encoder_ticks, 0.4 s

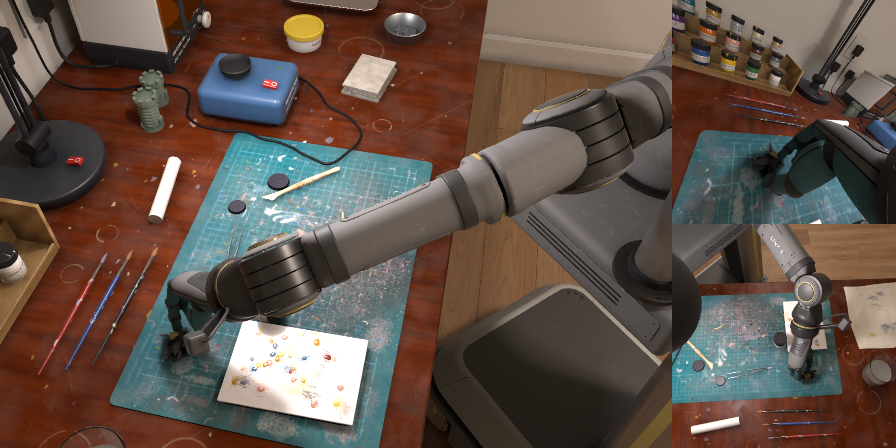R joints -102 78 -46 36 8 52 93, 178 648 20, -2 31 -95, 99 13 2, 14, tips 13 20 104, 13 57 105, 5 36 62. Torso joints 444. Camera -256 713 699, 54 -34 -77, -53 -85 0
887,2939,1528,2463,2141,2635,3102,14,13,20,104,13,57,105,5,36,62,444

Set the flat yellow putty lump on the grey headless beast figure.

887,2939,1528,2462,2141,2635,3102,8,13,23,104,13,53,105,5,36,62,444
